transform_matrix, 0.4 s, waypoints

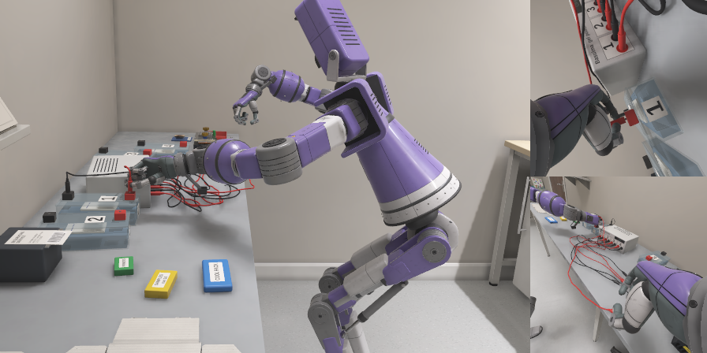R 505 -260 153, -27 22 -94, 63 78 0, 10, tips 17 29 107, 18 65 108, 7 44 74, -10 40 66. L 616 434 96, 47 83 -28, -87 49 -1, 0, tips 14 -39 106, 18 -58 109, 7 -45 62, -10 -44 56. Base. Camera -94 1640 518, 26 -93 -27, -96 -28 4
right matrix: -0.728 0.632 -0.266 0.505 0.592 0.775 0.222 -0.260 0.346 0.004 -0.938 0.153; gripper: 0.010; thumb: 0.017 0.029 0.107; index: 0.018 0.065 0.108; middle: 0.007 0.044 0.074; ring: -0.010 0.040 0.066
left matrix: -0.134 -0.870 0.474 0.616 -0.248 0.493 0.834 0.434 -0.959 -0.005 -0.282 0.096; gripper: 0.000; thumb: 0.014 -0.039 0.106; index: 0.018 -0.058 0.109; middle: 0.007 -0.045 0.062; ring: -0.010 -0.044 0.056
base: 0.000 0.000 0.000

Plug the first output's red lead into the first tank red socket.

right matrix: -0.728 0.632 -0.266 0.505 0.592 0.775 0.221 -0.259 0.346 0.003 -0.938 0.153; thumb: 0.017 0.029 0.106; middle: 0.007 0.044 0.073
left matrix: -0.143 -0.869 0.474 0.615 -0.253 0.496 0.831 0.434 -0.957 -0.001 -0.290 0.083; gripper: 0.001; thumb: 0.022 -0.061 0.090; index: 0.024 -0.036 0.090; middle: 0.007 -0.045 0.063; ring: -0.010 -0.043 0.056
